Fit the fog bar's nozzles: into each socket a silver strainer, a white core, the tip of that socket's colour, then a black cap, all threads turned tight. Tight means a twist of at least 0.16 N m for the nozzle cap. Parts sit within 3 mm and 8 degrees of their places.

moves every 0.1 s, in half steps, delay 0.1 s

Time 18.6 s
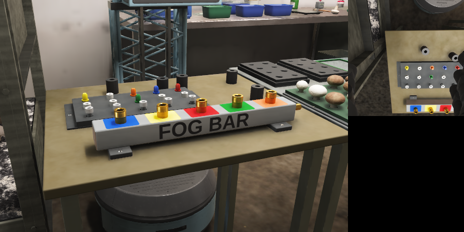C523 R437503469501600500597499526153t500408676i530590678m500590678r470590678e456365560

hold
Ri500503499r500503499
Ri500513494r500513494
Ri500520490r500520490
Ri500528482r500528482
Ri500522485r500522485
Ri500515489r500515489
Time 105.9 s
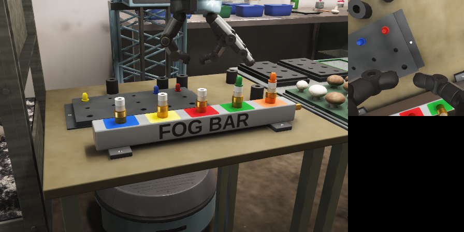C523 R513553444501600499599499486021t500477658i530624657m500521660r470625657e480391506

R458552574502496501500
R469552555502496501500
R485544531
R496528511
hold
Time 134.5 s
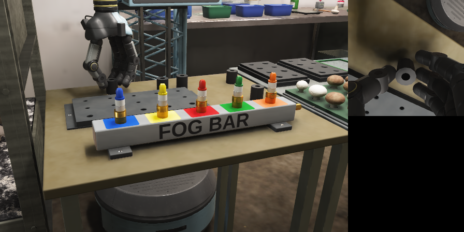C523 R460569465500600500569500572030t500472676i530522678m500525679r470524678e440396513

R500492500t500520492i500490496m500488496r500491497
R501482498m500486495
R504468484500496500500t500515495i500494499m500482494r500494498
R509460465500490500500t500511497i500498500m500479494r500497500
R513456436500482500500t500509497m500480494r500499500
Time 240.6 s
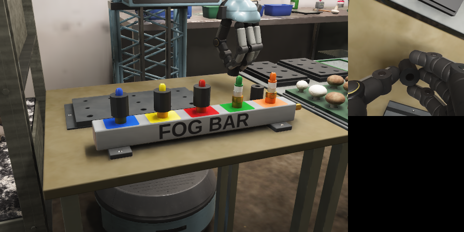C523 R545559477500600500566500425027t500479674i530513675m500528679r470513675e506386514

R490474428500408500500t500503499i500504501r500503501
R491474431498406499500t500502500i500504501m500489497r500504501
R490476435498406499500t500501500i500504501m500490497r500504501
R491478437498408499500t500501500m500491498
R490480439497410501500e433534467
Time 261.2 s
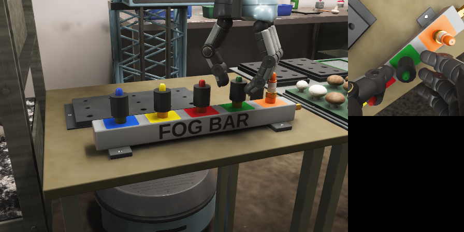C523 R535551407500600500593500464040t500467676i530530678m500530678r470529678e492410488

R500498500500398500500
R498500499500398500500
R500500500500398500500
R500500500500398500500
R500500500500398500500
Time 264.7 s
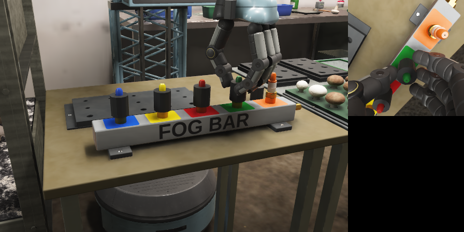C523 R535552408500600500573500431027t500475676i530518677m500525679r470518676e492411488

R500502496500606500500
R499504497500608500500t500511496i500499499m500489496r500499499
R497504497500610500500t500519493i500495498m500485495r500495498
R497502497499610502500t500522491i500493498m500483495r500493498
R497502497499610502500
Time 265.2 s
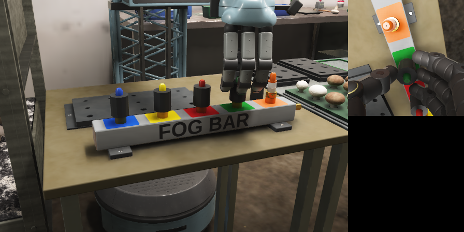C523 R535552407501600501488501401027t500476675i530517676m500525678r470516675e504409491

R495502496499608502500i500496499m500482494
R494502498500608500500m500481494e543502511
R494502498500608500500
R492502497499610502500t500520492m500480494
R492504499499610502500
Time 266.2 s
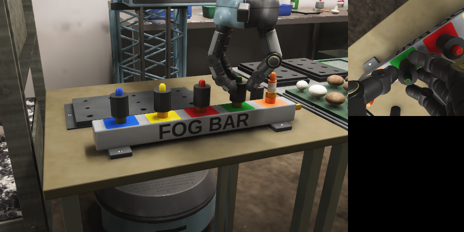C523 R536551406500600500408500540026t500477675i530512674m500526679r470511674e528411497

R494504504499606502500
R497504508501606503500t500521492i500498500m500479493r500499500
R501504509502600501500t500512496i500499500m500487497
R500504506500586500500t500502499i500501500m500498499r500499500
R498504506500564500500t500499500m500499500r500501500
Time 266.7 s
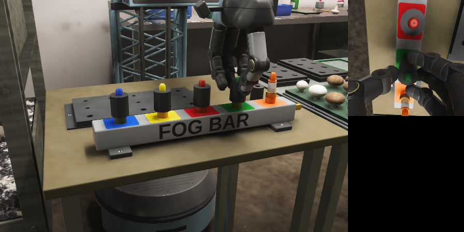C523 R536551406500600500473500596027t500477675i530511674m500527679r470510674e540415500

R500504504500536500500i500502500m500500499r500502500e523512506
Rt500499500i500502500m500500499r500503500
Ri500502500m500501500
R499500502t500496500i500505500m500504500r500505500
Rt500491500i500513502m500507500r500514502
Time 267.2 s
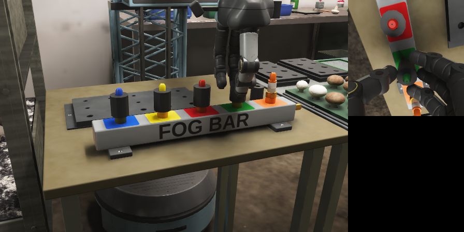C523 R536552406500600499494501600031t500474675i530514674m500528679r470513674e544417501

Rt500490500i500514503m500505500r500515503
Rt500493500i500512503m500501499r500513503
R500500500500498500500t500499500m500497499
R500498500500482500500t500502500r500503501
R499496502500460500500m500498500
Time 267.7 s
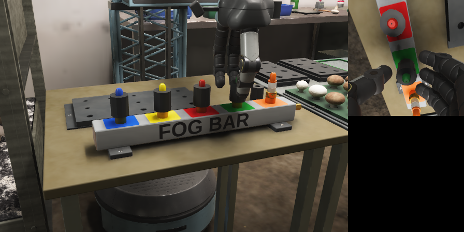C523 R536552406500600500493500600043t500466676i530528678m500532678r470529677e544417501

R499494502501434498500i500501500
R499496502503416499500
R500500500500408500500
R500502500500406500500r500501500
R502502501500404500500
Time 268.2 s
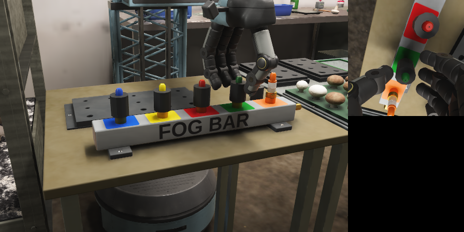C523 R536551407500600500434500575040t500468675i530529678m500530678r470529678e537413500

R498502499501406498500m500499500r500499500
R500502500501420498500t500504500i500496500m500495500r500495500
R500500500500438500500t500508500i500493500m500492500r500492500
R502500501500464500500t500511500i500489500m500489500r500490500
Rt500511500i500489500m500489500r500490500
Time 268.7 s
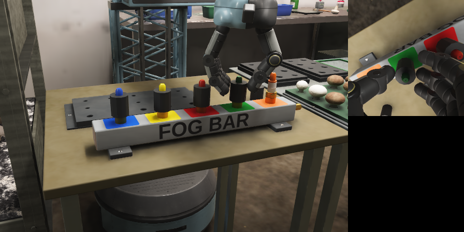C523 R535552407500600500401500516031t500471676i530525678m500525678r470525678e528411497

Rt500505498i500499499m500497498r500499499
Rt500513494i500498498m500492496r500497498
Rt500521490i500496497m500488495r500495497
R497500501500502500500
R496498500500518500500t500521492i500493498m500483495r500493498
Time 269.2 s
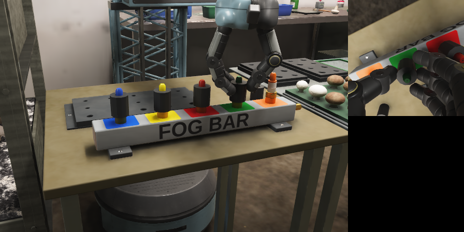C523 R536552407500600500401500514027t500476675i530517676m500526678r470517676e527411497

R496498500500540500500
R496498500500566500500
R495498502500586500500
R492498499500596500500
R491498497499598502500m500481494
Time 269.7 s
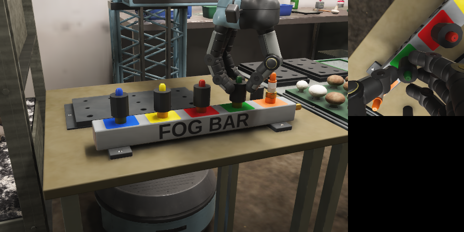C523 R537552407500600500418500557026t500477675i530512674m500526679r470511674e533412499

R489498496499600502500
R487498495499598502500t500515495m500486496
R482498496499586502500t500505498m500495499
R483500500499566502500t500499500i500501500m500501500
R489500502499540502500r500501500
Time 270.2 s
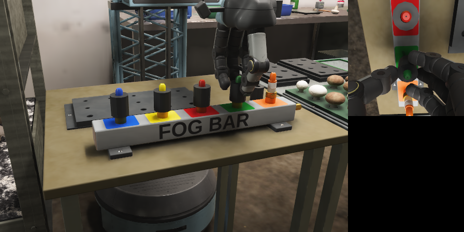C523 R537552406500600500481500598027t500476675i530512674m500526679r470511674e543417501

Rt500501499i500502500r500502500
R497500501500506500500t500501499i500502500m500501499
Rt500499499i500504500m500503499r500504500
R499498502t500495500i500510502m500506500r500510502
R502498501t500492500i500514503r500514503
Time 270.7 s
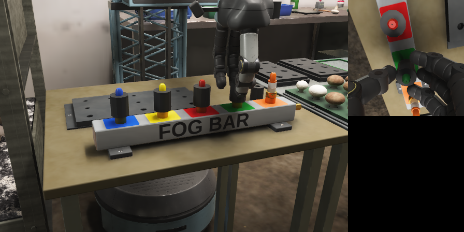C523 R536552406500600500493500600032t500473675i530515674m500528678r470514674e545418501

Rt500491501i500513503m500503500r500514503
R498500499t500495501i500509502m500500499r500510502
R498490499t500499500i500505501m500499499
R498476499t500501500i500503501m500499500
R505458510500486500500
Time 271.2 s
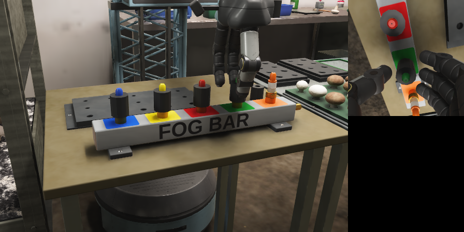C523 R536551406500600500493500600043t500465676i530529677m500531678r470530678e545417502

R512448526500462500500r500501500
R519456541500436500500
R524480549500414500500
R525502554501400498500
R526510552503394499500
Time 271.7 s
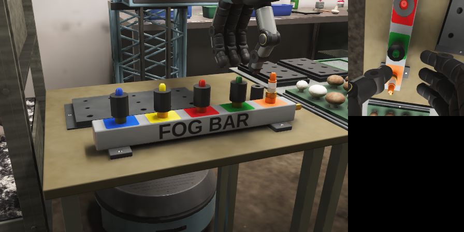C523 R540542415500600500447500585042t500466676i530530678m500531678r470531678e541406508

R523508549502392501500
R523510547500392500500
R521510542501392498500
R518512543501390498500
R519514541500388500500e455480496
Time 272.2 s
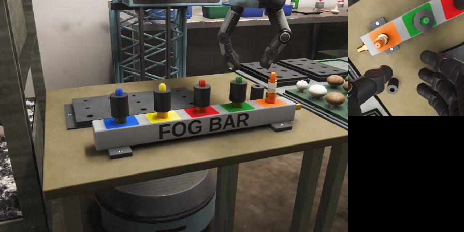C523 R545545427500600500400500507042t500466676i530530678m500531678r470531678e533398511

R522516544500388500500
R521514542500388500500
R520516544503388499500
R522518544503388499500
R521520546500388500500
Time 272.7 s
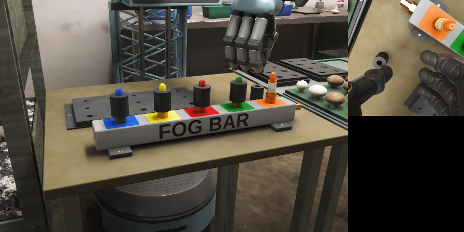C523 R550549438500600500439500421042t500466676i530530678m500531678r470531678e523394510

R521524548500388500500
R524530549500390500500
R522534544503402499500
R515534533501428498500
R508526520501456498500
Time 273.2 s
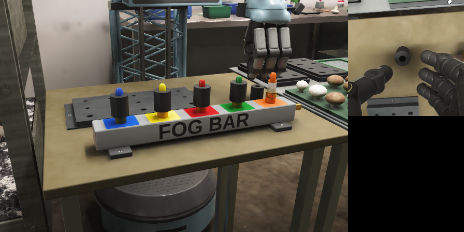C523 R556557449500600500527500404042t500466676i530530678m500531678r470531678e516394507

R505516510500480500500
hold
R500500500500500500500
hold
hold
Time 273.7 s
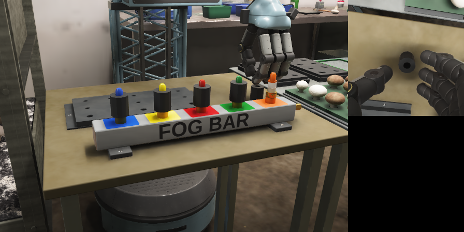C523 R556560451500600500540500408042t500466676i530530678m500531678r470531678e516396506

R502508501
R503520499
R503530499
R503534499
R502532501
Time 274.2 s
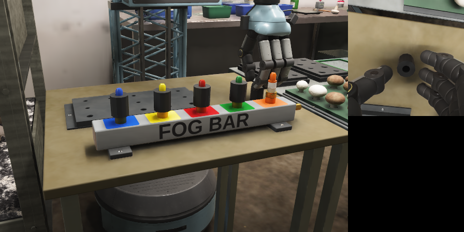C523 R557564451500600500540500408042t500466676i530530678m500531678r470531678e517398504

R500526500i500499500
R498516499t500503500i500496500m500496500r500497500
R498508499t500507500i500495500m500495500r500496500
R500502500t500510500i500495500m500495500
Rt500504500i500495500m500495500r500496500
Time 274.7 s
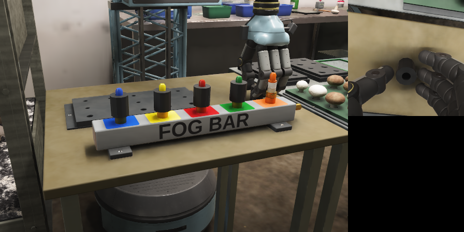C523 R557569451500600500540500408035t500470676i530527678m500528678r470528678e518402501

Rt500504500i500495500m500495500r500496500
R500500500t500499500m500499500r500496500
Rt500501500i500499500m500499500r500500501
R500498500t500510497i500496499m500494498r500497499
R500490500t500519493i500492497m500489496r500493497
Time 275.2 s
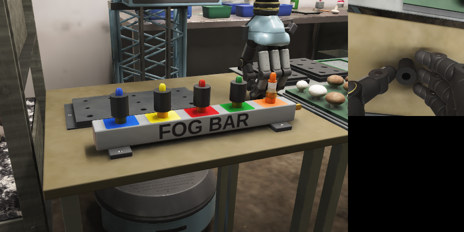C523 R557569451500600500540500408030t500472676i530522678m500526679r470524678e519402501

R499478497500492500500t500523491i500490496m500486495r500490496
R498464493500470500500t500518493i500493497r500493498
R499454485500446500500t500514495i500496499m500481495r500496499
R498450476500420500500t500510497m500482496
R497454467500404500500t500507498i500501501m500483496r500501501
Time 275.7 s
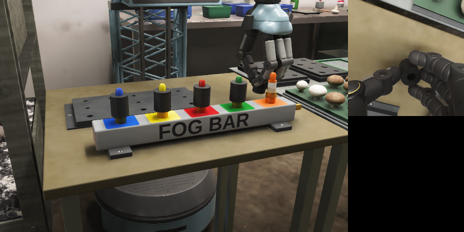C523 R557561449500600500562500421026t500481673i530512674m500531679r470515675e514399502

R496462464500396500500t500506499m500484496e424508474
R496468464500396500500t500503499i500503501m500486496r500503501
R498470465500400500500t500502500i500504502m500487497r500503502
R499472468500402500500t500501499m500488497r500504501
R498476470500402500500t500501499i500504501m500490497r500504501
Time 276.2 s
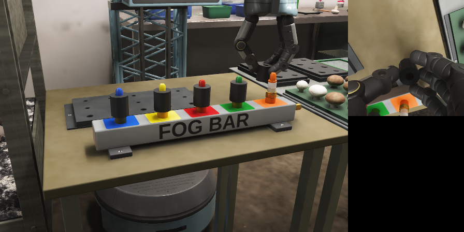C523 R556552440500600500600500499028t500478675i530515676m500529679r470518676e497400497

R497478469500404500500t500501500
R498478470500406500500m500490497
R498478470498406499500t500507498i500499500m500489497r500499500
R498480470498406499500t500511496i500497499m500489497r500497499
R497480467498408499500
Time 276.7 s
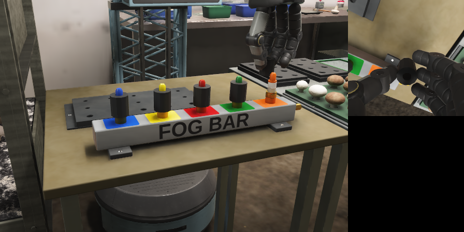C523 R555546433500600500568500574028t500475676i530518677m500526678r470520677e484406492

R497480467499408502500t500510497m500489497e458536476
R497480467499410502500t500508498
R497480467499412502500
R498480465498414499500t500507498i500501501r500501501
R499482463498414499500t500506498m500489497
